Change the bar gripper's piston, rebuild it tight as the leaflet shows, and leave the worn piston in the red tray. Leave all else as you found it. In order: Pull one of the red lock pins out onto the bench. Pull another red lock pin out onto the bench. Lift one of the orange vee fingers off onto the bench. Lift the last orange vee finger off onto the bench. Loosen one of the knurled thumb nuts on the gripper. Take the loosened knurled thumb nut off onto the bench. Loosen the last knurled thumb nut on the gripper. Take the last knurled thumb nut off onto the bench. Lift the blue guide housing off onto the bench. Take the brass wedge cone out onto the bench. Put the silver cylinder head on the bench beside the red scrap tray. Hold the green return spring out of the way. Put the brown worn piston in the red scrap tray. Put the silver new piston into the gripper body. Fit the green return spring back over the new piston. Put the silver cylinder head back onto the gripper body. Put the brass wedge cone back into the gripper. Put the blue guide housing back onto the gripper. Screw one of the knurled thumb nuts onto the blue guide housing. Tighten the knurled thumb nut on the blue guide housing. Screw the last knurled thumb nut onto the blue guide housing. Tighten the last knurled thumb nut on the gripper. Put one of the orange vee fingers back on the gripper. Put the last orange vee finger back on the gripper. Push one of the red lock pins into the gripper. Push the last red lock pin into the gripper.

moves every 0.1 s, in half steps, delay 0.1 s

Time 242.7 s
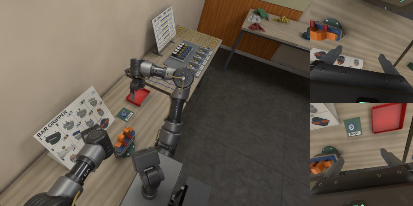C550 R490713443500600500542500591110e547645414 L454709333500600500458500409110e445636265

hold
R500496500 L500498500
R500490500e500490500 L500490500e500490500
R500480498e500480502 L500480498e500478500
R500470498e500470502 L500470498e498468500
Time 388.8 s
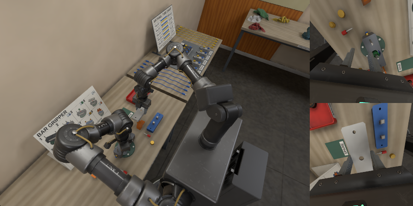C550 R496739426500600500588500452052e538646463 L477741357499600500457499590041e441642317

R450478383e412460416 L508552411500442498500
R448482381e416474409 L508558409500442500500
R448488383e422494409 L508558415500446500500
R452496389e430500410 L509554429498460500500
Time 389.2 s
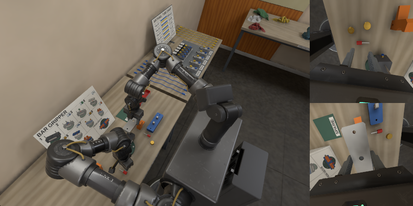C550 R487735405500600500588500452052e519640445 L478751340500600500427500568041e435653308

R457502401e442506418 L506544447498478500500
R469510426e458512435 L504534464
R481512453e473514458 L503522478
R493512480e489510483 L501512490
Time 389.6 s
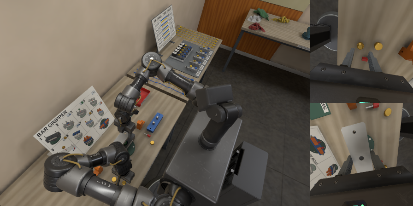C550 R476735380500600500588500452052e506641427 L480762325500600500412500548041e432664301

R500510496 L502508496
L502504500
hold
hold
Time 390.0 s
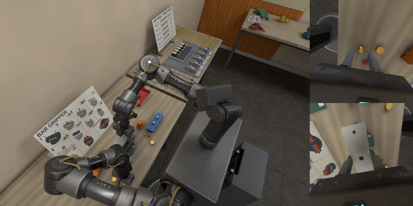C550 R475738378500600500588500452052e505643425 L480764324500600500412500548041e432666300

hold
R500500500 L500502500
R500504500 L500506500
R502508500 L500508500
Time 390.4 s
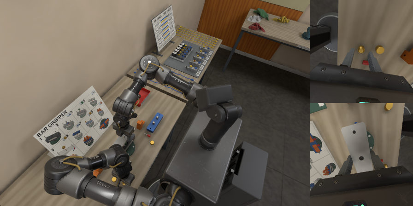C550 R475738378500600500588500452052e505643425 L480764324500600500412500548041e432666301

R502508500 L500510500
R502508502 L502510500
R500508502 L502510500
R500508500 L502510500
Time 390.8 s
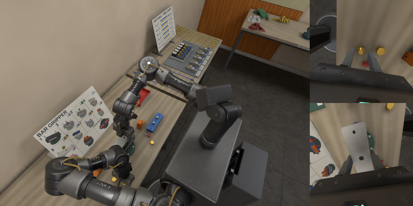C550 R475740378500600500588500452052e504645425 L480766324500600500412500548041e432668300

R502508500 L500510500
R502510500 L500510500
R500510500 L500510500
R500508500 L502510500
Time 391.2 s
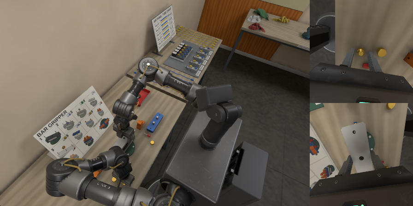C550 R475742378500600500588500452052e504647425 L480769324500600500412500548041e432670300

R502508500 L502508500
R502508500 L502506500500500500477
R500508500
R500508500
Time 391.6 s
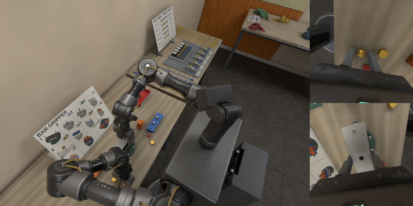C550 R475745378500600500588500452052e504648425 L480771324500600500412500548041e432672300

R500508500 L500500500
R500508500
R500508500
R500508500
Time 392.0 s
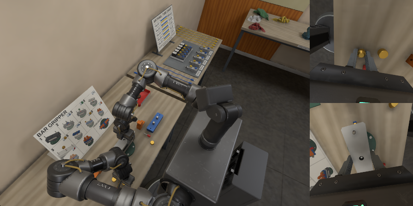C550 R475747378500600500588500452052e503650424 L480771324500600500412500548024e432672300

R500508500
R502508500 L500500500500500500490
R502508500
R500508500
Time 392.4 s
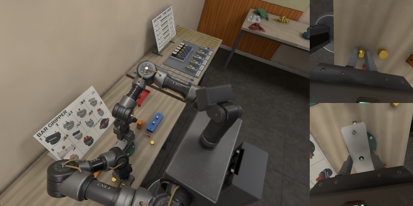C550 R475749378500600500588500452052e503652424 L480771324500600500412500548024e432672300

R500508500
R500506500
hold
hold
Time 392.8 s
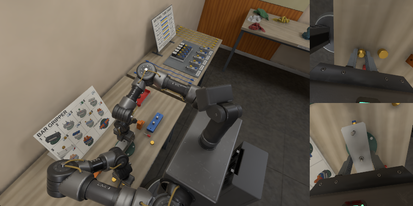C550 R475752378500600500588500452052e503653424 L480771324500600500412500548024e432672300

R502500500500500500516
hold
hold
R500500500
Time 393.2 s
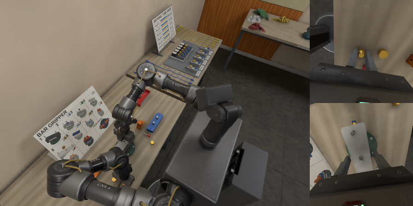C550 R475752378500600500588500452068e503653424 L480771324500600500412500548024e432672300

R500496500 L500498500
R500480500 L500484500
R502460502 L500468504
R513444511 L499448518500506500500
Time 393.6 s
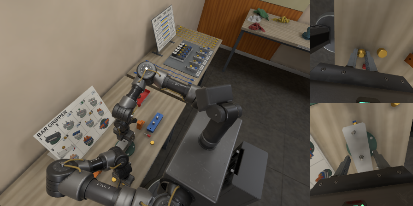C550 R475750378500600500588500452068e503652424 L480770324500600500412500548024e432671300

R528440528 L498432536500512500500
R554454557 L496428558500520500500
R575474577 L495434576500528500500e519428541
R584494589 L494444587500530500500e525438546
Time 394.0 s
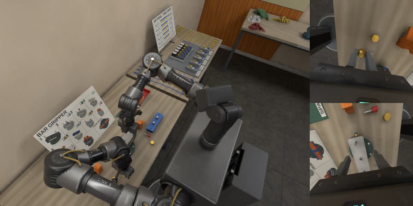C550 R481739384500600500588500452068e509644432 L479757331500600500417500555024e433659304

R586508590 L492452591500530500500
R588518590e582506587 L490456595500530500500
R586526586e586514582 L490462597500528500500
R586534586e591524578 L491468599502528500500
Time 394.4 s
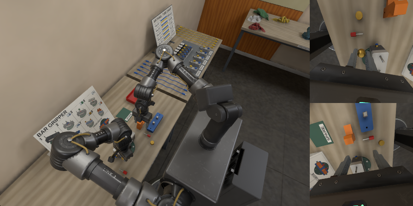C550 R502740405499600500588500452068e525643451 L477745353500600499433500574024e438647314

R584540587e597534574 L492476597502528500500
R577546579e594540562 L494486585500520502500
R567550568e585542548 L495494569500512502500
R547546545e558534530 L495502544
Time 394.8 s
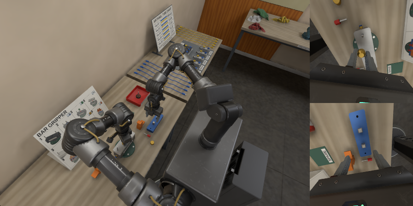C550 R517748421500600500588500452068e545650467 L476741370500600499446501584024e446643325

R524534524e529526514 L496506524
R507522508 L497508508
R500514502 L498508502
R502506500 L500504502502500500500
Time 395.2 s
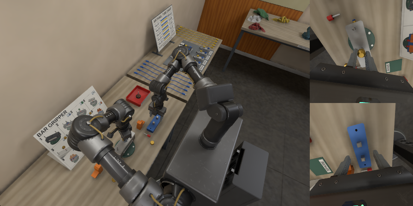C550 R524756428500600500588500452068e553656471 L475742377500600500448500585024e449644330

hold
hold
hold
hold
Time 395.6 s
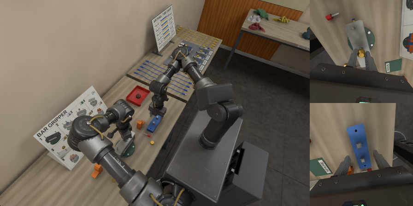C550 R524757428500600500588500452068e554657471 L475742378500600500448500585024e449645330

hold
R498500500
R498500498
hold
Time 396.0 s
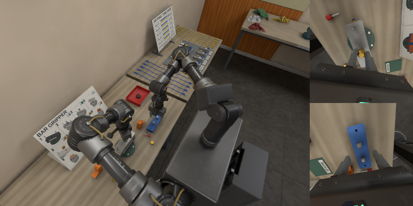C550 R524757428500600500588500452068e553657471 L475742378500600500448500585024e449645330

hold
hold
R500502500 L500502500
R500506500 L500508500
R500510500 L500512500
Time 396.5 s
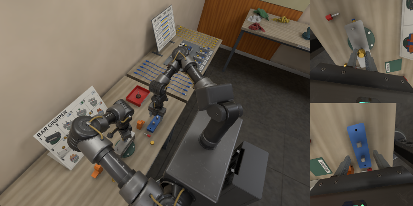C550 R524757428500600500588500452068e553657471 L475742378500600500448500585024e449645330

R500510500 L500512500
R500510500 L500510498
R502510500 L500510498
R502510500 L500510500
